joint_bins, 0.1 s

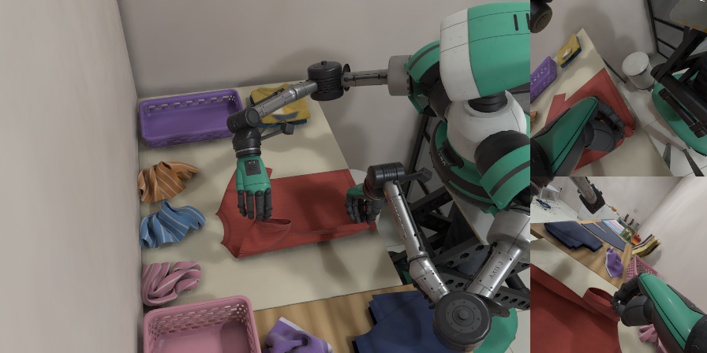R joints 87 30 -67 77 111 -67 -52, 583 -1 874, -2 24 -97, 1 97 24, 0, tips 16 49 121, 23 56 126, 4 53 125, -12 49 122, -28 52 109. L joints 76 41 -72 136 74 -80 -1, 314 13 806, 1 23 -97, 0 97 23, 0, tips 15 -46 121, 19 -58 125, 4 -52 124, -12 -50 122, -28 -52 109. Torso joints 149. Base. Camera 733 790 1772, -14 -71 -69, -98 19 0

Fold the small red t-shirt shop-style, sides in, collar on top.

127 129 129 127 129 127 127 0 128 128 128 128 128 128 128 128 128 128 128 128 128 128 128 129 126 127 127 128 126 129 0 128 128 128 128 128 128 128 128 128 128 128 128 128 128 128 128 128 128 128
